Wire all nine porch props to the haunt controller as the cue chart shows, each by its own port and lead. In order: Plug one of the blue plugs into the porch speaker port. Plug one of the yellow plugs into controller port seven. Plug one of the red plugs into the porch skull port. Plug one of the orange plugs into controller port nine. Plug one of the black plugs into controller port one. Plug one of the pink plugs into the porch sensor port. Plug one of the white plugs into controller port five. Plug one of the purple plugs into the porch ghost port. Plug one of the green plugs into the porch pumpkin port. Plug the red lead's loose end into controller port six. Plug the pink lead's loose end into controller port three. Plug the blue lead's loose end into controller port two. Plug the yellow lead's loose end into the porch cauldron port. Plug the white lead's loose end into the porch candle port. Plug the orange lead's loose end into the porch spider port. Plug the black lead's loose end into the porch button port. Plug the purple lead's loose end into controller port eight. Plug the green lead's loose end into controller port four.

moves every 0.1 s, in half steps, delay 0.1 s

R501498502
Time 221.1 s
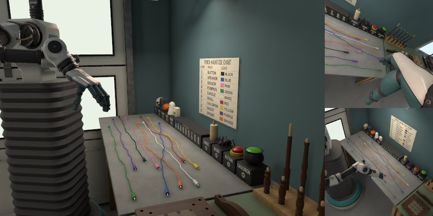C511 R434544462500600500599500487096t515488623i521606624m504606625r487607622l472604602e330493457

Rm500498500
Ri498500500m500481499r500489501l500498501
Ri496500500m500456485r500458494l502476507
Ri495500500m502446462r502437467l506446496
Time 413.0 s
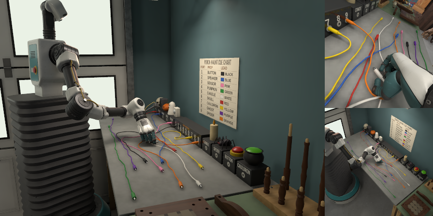C511 R484610554524597507529500404011t518529606i517566607m506544574r490540566l479539559e401555526

Rt501510496i502490496m500500497r500500497
Rt501503499i501496499m500500497r500500497l501501497
Rt500499501i500500501m500500497r500500497
Rm500500497r500500497l500500498
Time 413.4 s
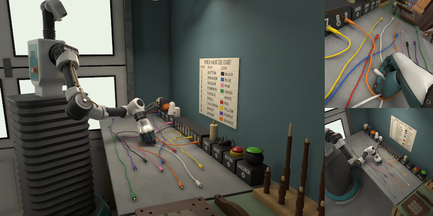C511 R484611554524597507529500404001t518536604i519560606m507544570r490540562l479540556e401555526

Rt500499501i500499501m500500497r500501498l500500498
Rt500500501l500501499
R498498501501504502500t500498501i500500501m500500501r500501501l500500501
R498496501501512502500t499495503i499503501m500500505r500500504l500499504
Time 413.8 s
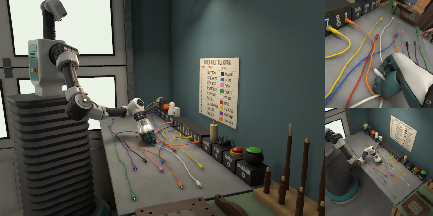C511 R484611554524597507528500404003t518534605i518560607m507544566r490541559l479540553e401555526

R500496500500524500500t499494502i499505501m500500506r500499504l500499503
R500498500500534500500t500494501i499505500m500500506r500498503
R498498501500538500500i499504500r500500502l500500502
R498498501500536500500t500497500i499503500
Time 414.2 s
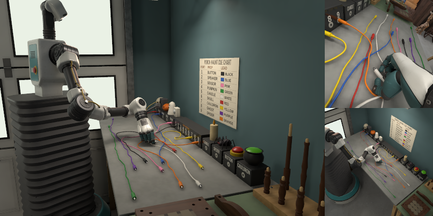C511 R484610553524597504515500401010t517529607i518565608m507543573r491539563l479539557e403557530

R499500503500526500500r500501502l500500502
R499502503500516500500
R498502501i500499500
Rt501504499i501495499m500500498r499500499l501500499
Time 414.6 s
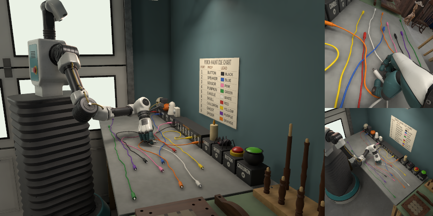C511 R484610553524597500497500400013t517527606i517567607m507543574r491540566l478539559e405560536

Rt501509498i502491497m500500497r499500497l501500497
Rt501512496i502490495m500500497
Rt501507498i501494498m500500497r500500497l501500498
Rt500499501i499501502m500500497r500500497l501500498
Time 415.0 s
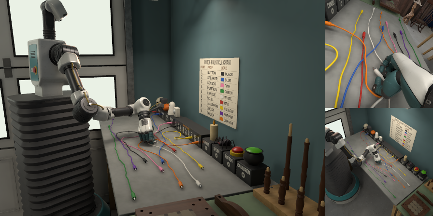C511 R484611553524597499496500400002t518534604i519559605m507544571r490540563l479539557e405561536

Rt500499501i500500501m500500497l500500498
Rt500502500i500498500m500500497r500500497l500500498
R498492501t500505499i500496499m500500497l500500498
R500478500t500503500i500497500m500500497r500501497l500501498
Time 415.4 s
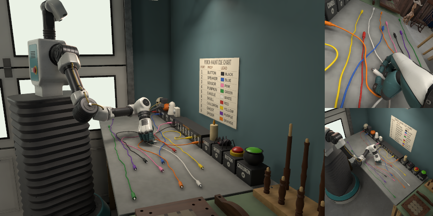C511 R484611553524597499496500400002t518535604i519560606m507544568r490540560l479540554e405561536

R500466500t500503500m500500497l500501498
R501460502t500504499i500496499r500501498
R500462504i501496499m500501498r500501499l500501499
R505462504500498500500
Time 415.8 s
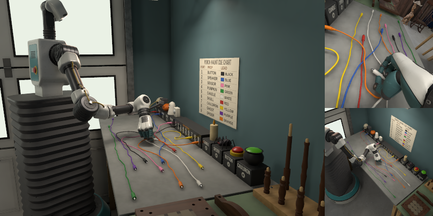C511 R484606553524597499496500400001t518536605i518559607m507544564r490541557l478541552e406558534

R518470510503492501500m500501499r500501499
R538480521507486500500i500496498r500501499
R555492530510480501500r500502499
R563494535510476501500
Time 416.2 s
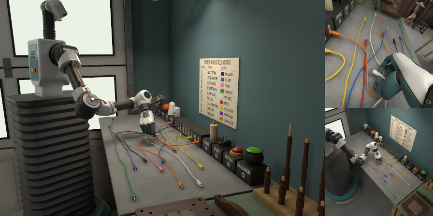C511 R486601554524597501499501400001t517536605i519558607m507545563r490542556l478541551e410555533

R567494537512474500500t501505498i501495498
R567494537512474500500t501506497i501494497
R563498535512476500500t501508497i501493497
R559502532510478501500t501509496i501493496
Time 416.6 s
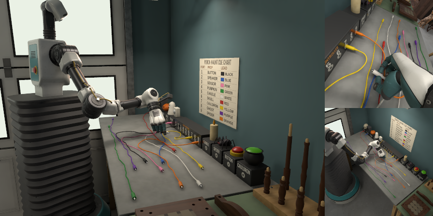C511 R498601561522597512515509402001t517536606i518558607m507545562r490543556l478541551e415556539

R546512526507482500500t502510496i502492496
R524524516504490500500t502510495i502490495
R506526506
R498514501t502506497i501493496
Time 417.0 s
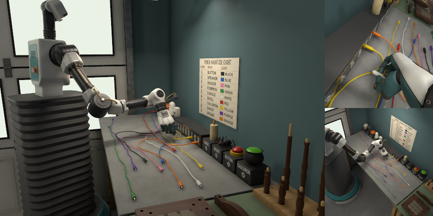C511 R509603568518596521528515405000t517537605i519558607m507545562r490543556l478541551e419558547

Rt501503499i500496498
hold
Rt501504498
R501496502
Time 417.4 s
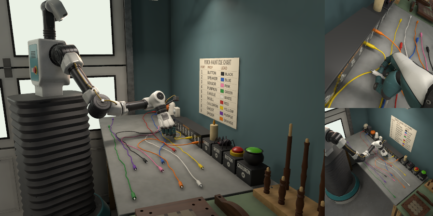C511 R509606568519596521528516405000t517536606i518558607m507545562r490543556l478541551e419558548

R515498505501496497500
R529500510501492495500
R538500512501488495500
R536498513501490495500
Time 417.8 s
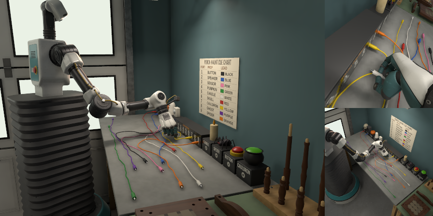C511 R512606569520595522531516406000t517536606i518558607m507545562r490543556l478541551e420559550

R528498511
R519498508501498497500
R515496505
R511494503
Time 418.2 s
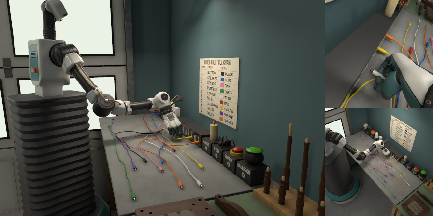C511 R518606571520595524535516408000t517536606i518558607m507545562r490543556l478541551e422558555

R509494504
R507496503
R507498503
R507496503
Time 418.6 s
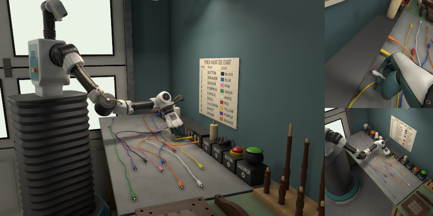C511 R521606571521595524536515408000t517536606i518558607m507545562r490543556l478541551e424558557

hold
Rt501506497i501494497
R501496502t501507497i501493497
R501496502t501508496i501492496
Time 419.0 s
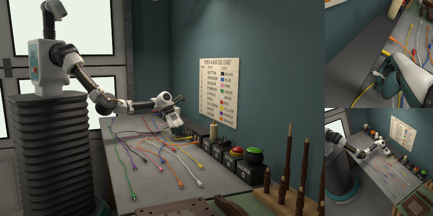C511 R522606572521595524536515408000t517536606i518558607m507545562r490543556l478541551e425558558

Rt502509496i502491495
Rt502511495i502490494
Rt503518490i503484489m500500501r499500501
Rt504524484i505478484
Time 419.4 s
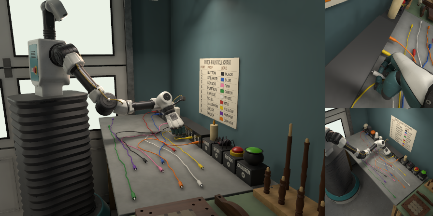C511 R522606572521595524536515408000t517537606i518558608m507545562r490543556l478541551e425558558

R502494503500502500500t504524483i505478483
R505494504500506500500t505524483i505477482r500500499
R508494505499510498500m500500499
R508492505499512498500
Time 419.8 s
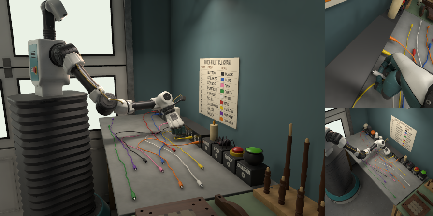C511 R522606572521595524534516407000t517538605i518558608m507545563r490543556l478541551e425558560

R509492507500512500500
R510492505500510500500
R512490504502508499500
R511488503
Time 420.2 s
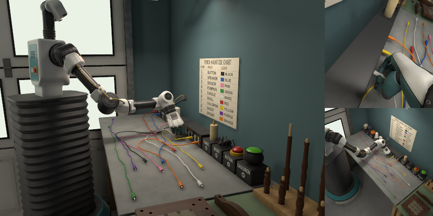C511 R523606573522595522527515405000t516538605i518558608m507545562r490543556l478541551e426558563

R511488503
R508492505499502498500
R506494506
R507496503
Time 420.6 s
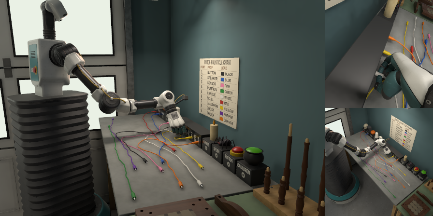C511 R524606573523595522525516405000t516538606i518558608m507545562r490543556l478541551e427557565

R508496502
R509494499
R510494501
R511494503
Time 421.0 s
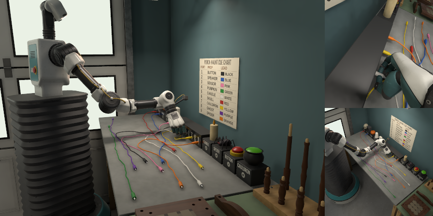C511 R524606573524595522525515404000t516538605i518558608m507545562r490543556l478541551e427557565

hold
hold
R505494501500498500500t505517490i504482488
R502496499499496503500t501505497i501494497
R499498498t500499500i500501500
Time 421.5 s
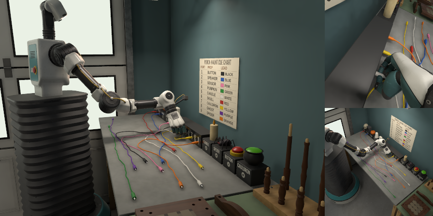C511 R524606573524595522525515405000t516538605i518558608m507545562r490543556l478541551e428557565

R496500498499496503500t500497500i500503500
R493500497499498503500t500495501i499506500m500500501r500500501
R491498496499498503500t501493501i499506500m500499505r500500503l501498503
R488486496t502494501i499503500m500498507r500499504l501498505
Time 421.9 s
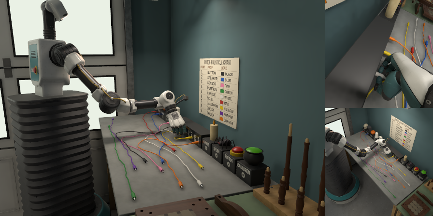C511 R524606573521595522528516405004t515534606i518561608m507545563r490543556l478541551e427557564

R484474496t502497500i500501500m500498507r500498507l500499504
R476466496500500500500t501500500m500500506
R467468492r500500502l500500502
R455472487m500501503r500500502
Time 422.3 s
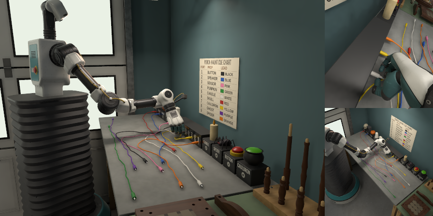C511 R521603572521595522528516405010t517529606i518565608m507543571r490541563l478540556e426557560

R444476485l501500502
R447480485
R458484488r500499501l500500502
R475490494
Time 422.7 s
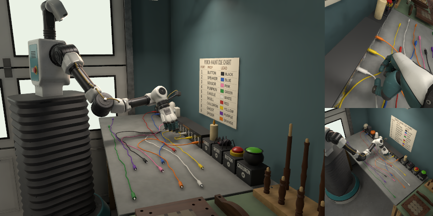C511 R512599569521595521528515405010t517530606i518565608m507544574r490541565l479539558e421557548

Rl500500501
hold
hold
R488496519500490500500
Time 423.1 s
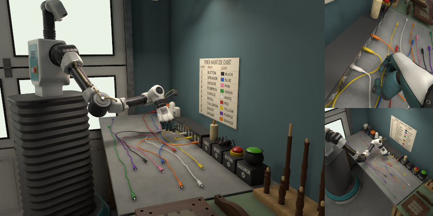C511 R509598568521595522528516405010t517530606i518565608m507544574r490540566l478539559e420556544

R473496537498480501500
R458496555497468499500
R453496565497464499500
R451496569497460499500
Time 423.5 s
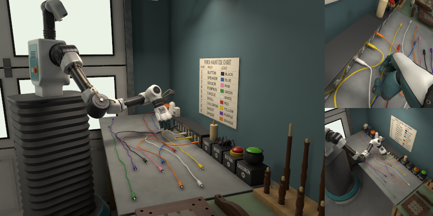C511 R505598574518596523538515409010t517530606i518565608m507544574r490540566l478539559e417558544

R452496568498462501500
R461496556498468501500
R471496541498476501500
R483496522
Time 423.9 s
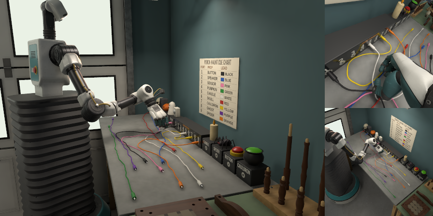C511 R496597586512596525559513421010t517530606i518565608m507544574r490540566l478539559e410564548

R492498510
hold
hold
hold
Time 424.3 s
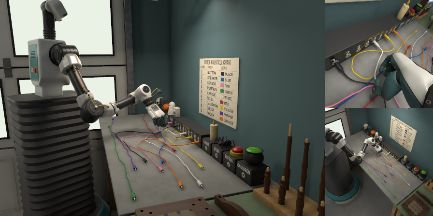C511 R494598589510596525564513424010t517530606i518565608m507544574r490540566l478539559e409565549

B499501503
B497502511
B493504523
B489506535
B485508547
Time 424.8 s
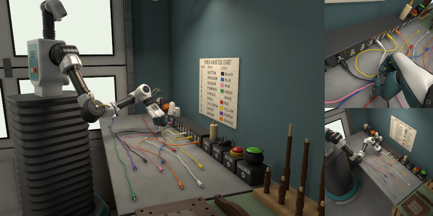C511 R493598594509596525566513426010t517530606i518565608m507544574r490540566l478539559e409565551

B481509557
B479511565
B477512572
B476512576
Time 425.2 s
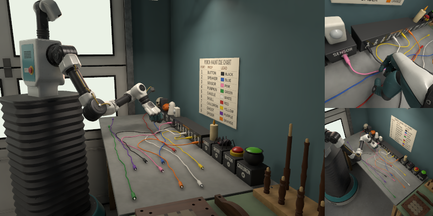C511 R486598613506596526575513435010t517530606i518565608m507544574r490540566l478539559e409565560

B475512578
B474512579
B474512579
B476512576
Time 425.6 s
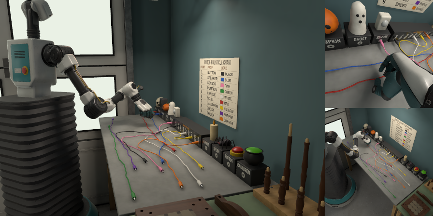C511 R470598642500596527588513454010t517530606i518565608m507544574r490540566l478539559e406565574

B478511570
B480510563
B483509554
B487507543
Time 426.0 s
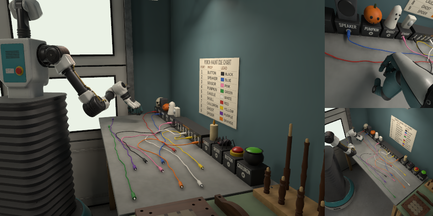C511 R446597668493596526596513476010t517530606i518565608m507544574r490540566l478539559e401565585

B490505531
B494504520
hold
hold
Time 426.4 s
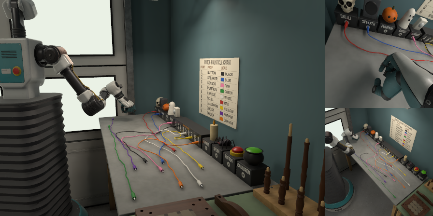C511 R435597677491596525598513486010t517530606i518565608m507544574r490540566l478539559e398565590

hold
hold
hold
R495496499500498500500
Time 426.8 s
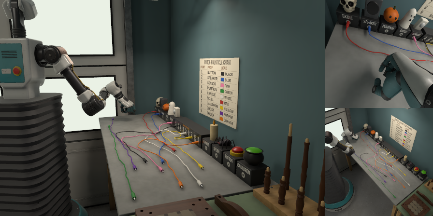C511 R435598677491596525598513486010t517530606i518565608m507544574r490540566l478539559e398565590

R478498502501490497500
R458502504501482495500
R438506505502472492500
R427508506501466490500
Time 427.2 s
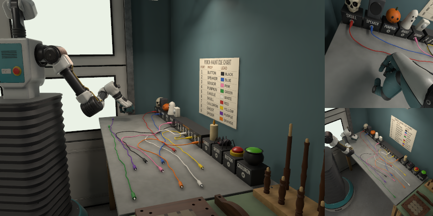C511 R431598677491596525599512492010t517530606i518565608m507544574r490540566l478539559e395567590

R421508508501464490500
R421508508501464490500
R421508508502464492500
R425508507502464492500
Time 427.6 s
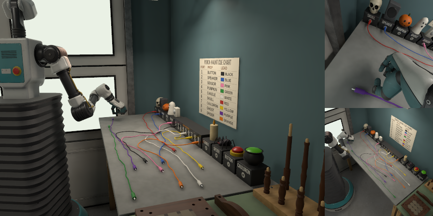C511 R417600679491597524599505515010t517530606i518565608m507544574r490540566l478539559e382573587

R439506506502472492500
R454502504501478495500
R473500502501488497500
hold
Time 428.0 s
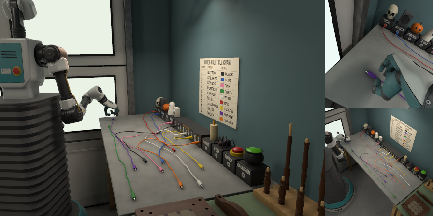C511 R405601680492597523595500533010t517530606i518565608m507544574r490540566l478539559e369577584

hold
R500498500
hold
hold
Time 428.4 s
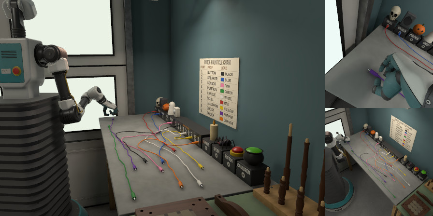C511 R403602680491597523593500536010t517530606i518565608m507544574r490540566l478539559e368577584

R505508509
R513520513500498500500
R514526515
R508526509500498500500
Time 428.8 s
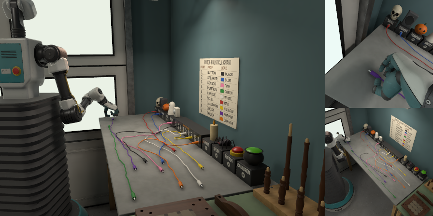C511 R405604682491597523593500537010t517530606i518565608m507544574r490540566l478539559e369577584

R503522505
R500520500
R497516499
R497514499
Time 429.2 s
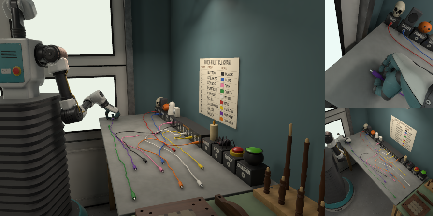C511 R406609683491597523593500537010t517530606i518565608m507544574r490540566l478539559e370576585

hold
R499502498
hold
Rt500499501
hold
Rt500505500i500495500
hold
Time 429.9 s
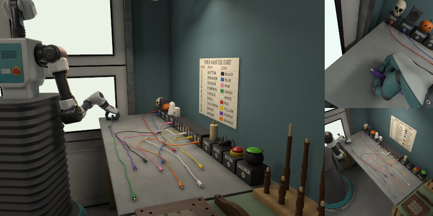C511 R406610683491597523593500537010t518530606i518564608m507544574r490540566l478539559e369577584

Ri501495500
Ri501495500
Ri501495500
R497502499t500499500i500499499
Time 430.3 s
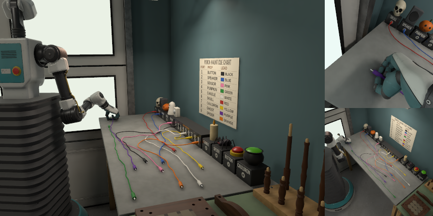C511 R406610682491597523593500537002t518534606i519559608m507544574r490540566l478539559e369577584

Rt500504498i500496497m500500497r500500498l501500498
Rt501508496i501492495r500500497
R497496499t501509495i502491495m500500497r500500497l501500497
R497486499t501510496i502490496m500500497r500500497
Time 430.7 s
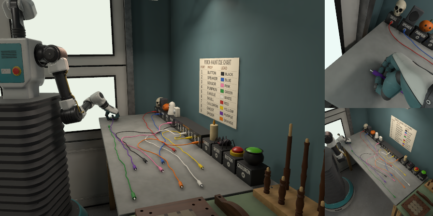C511 R406611683491597523593500537001t518535605i519557607m507544572r490540564l479539558e369577584

R498476501t501508497i502492497m500500497r500500497l501500498
R498468501t500504499i500495498m500500497r500500497l500500498
R498464501t501503499i500496498m500500497r500500497l500500498
R499456498m500500497l500501498
